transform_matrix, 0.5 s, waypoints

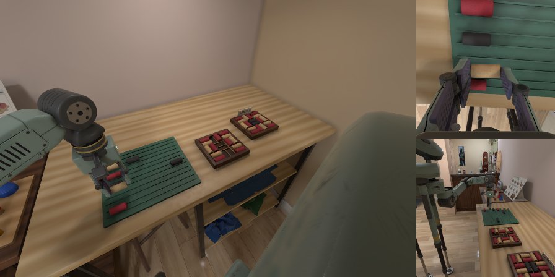R 599 -56 72, 0 0 -100, -19 -98 0, 43. Base. Camera 217 -59 474, 55 -53 -65, -70 -72 0
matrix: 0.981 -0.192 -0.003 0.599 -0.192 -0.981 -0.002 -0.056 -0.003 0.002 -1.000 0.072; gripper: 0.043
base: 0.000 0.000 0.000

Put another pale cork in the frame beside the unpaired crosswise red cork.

matrix: 0.925 0.379 -0.002 0.592 0.379 -0.925 0.000 -0.204 -0.002 -0.001 -1.000 0.079; gripper: 0.039
